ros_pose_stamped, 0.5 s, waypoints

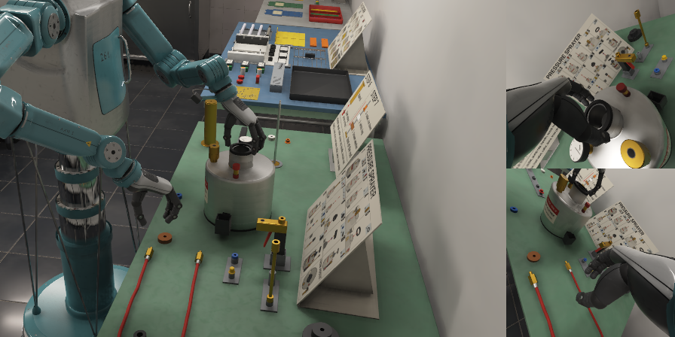R 332 -346 180, 0 0 -100, 87 50 0, 40, tips 15 19 124, 24 74 125, 6 74 125. L 492 -15 223, 2 3 -100, -94 34 -1, 69, tips 16 -4 125, 24 -88 126, 6 -87 126. Base. Camera 607 -1321 868, -5 88 -48, 99 10 6
right_pose: {position: {x: 0.3320, y: -0.3457, z: 0.1796}, orientation: {x: 0.502, y: 0.865, z: 0.000, w: 0.002}}
right_gripper: {position: 0.0404}
right_thumb: {thumb_x: 0.0148, thumb_y: 0.0188, thumb_z: 0.1238}
right_index: {index_x: 0.0236, index_y: 0.0742, index_z: 0.1250}
right_middle: {middle_x: 0.0062, middle_y: 0.0742, middle_z: 0.1252}
left_pose: {position: {x: 0.4918, y: -0.0149, z: 0.2228}, orientation: {x: -0.573, y: 0.819, z: 0.006, w: 0.014}}
left_gripper: {position: 0.0686}
left_thumb: {thumb_x: 0.0159, thumb_y: -0.0042, thumb_z: 0.1247}
left_index: {index_x: 0.0237, index_y: -0.0882, index_z: 0.1256}
left_middle: {middle_x: 0.0062, middle_y: -0.0875, middle_z: 0.1255}
base: {forward: 0.0000, left: 0.0000, turn_left: 0.000}

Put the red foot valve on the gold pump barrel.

right_gripper: {position: 0.0405}
right_thumb: {thumb_x: 0.0146, thumb_y: 0.0181, thumb_z: 0.1238}
left_pose: {position: {x: 0.4918, y: -0.0149, z: 0.2349}, orientation: {x: -0.573, y: 0.819, z: 0.006, w: 0.014}}
left_gripper: {position: 0.0760}
left_thumb: {thumb_x: 0.0148, thumb_y: -0.0014, thumb_z: 0.1247}
left_index: {index_x: 0.0237, index_y: -0.0917, index_z: 0.1256}
left_middle: {middle_x: 0.0062, middle_y: -0.0929, middle_z: 0.1255}
